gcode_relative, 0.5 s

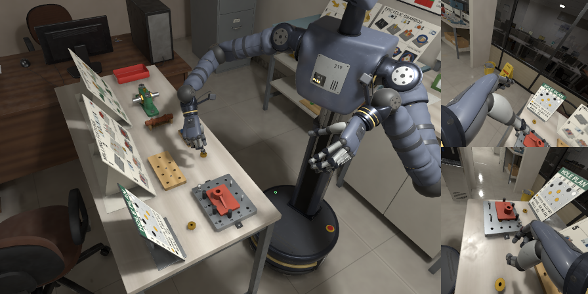R 477 -283 122, -21 27 -94, 79 62 0, 16, tips 15 25 123, 16 68 124, 6 43 73, -10 40 65, -21 39 58. L 517 165 436, 46 -69 -56, -84 -55 -1, 96, tips 15 12 123, 21 -106 124, 4 -106 125, -13 -107 122, -28 -104 102. Camera 1145 386 995, -56 -48 -68, -68 74 3

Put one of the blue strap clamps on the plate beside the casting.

T1 G91 G1 X-61.4 Y-99.1 Z-16.7 A-10.0 B-8.7 C24.7 S21.3
T1 M100 (thumb) 0.0 -0.3 -0.3
T1 M100 (index) -0.5 -0.2 -0.4
T1 M100 (middle) 0.1 -0.8 0.3
T1 M100 (ring) 0.8 0.0 -0.1
T1 M100 (little) -0.4 0.5 0.0
